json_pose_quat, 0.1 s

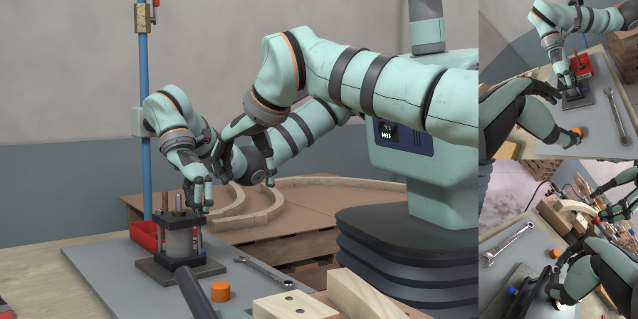R 502 -3 114, 0 0 -100, -19 98 0, 2, tips 15 27 90, 17 48 91, 5 38 53. L 456 131 200, -19 -17 -97, -66 75 0, 60, tips 12 -3 104, 20 -76 105, 5 -75 105. Base. Camera 705 865 346, -30 -94 -15, -95 31 0
{"right": {"position": [0.502, -0.003, 0.114], "rotation": [0.002, 0.094, -0.996, 0.001], "gripper": 0.002, "thumb": [0.015, 0.027, 0.090], "index": [0.017, 0.048, 0.091], "middle": [0.005, 0.038, 0.053]}, "left": {"position": [0.456, 0.131, 0.200], "rotation": [0.121, 0.349, -0.928, 0.047], "gripper": 0.060, "thumb": [0.012, -0.003, 0.104], "index": [0.020, -0.076, 0.105], "middle": [0.005, -0.075, 0.105]}, "base": [0.000, 0.000, 0.000]}

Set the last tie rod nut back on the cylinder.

{"right": {"position": [0.503, -0.003, 0.112], "rotation": [0.002, -0.015, -1.000, 0.001], "gripper": 0.000, "thumb": [0.016, 0.037, 0.087], "index": [0.018, 0.038, 0.086], "middle": [0.005, 0.037, 0.053]}, "left": {"position": [0.457, 0.131, 0.200], "middle": [0.005, -0.076, 0.105]}}
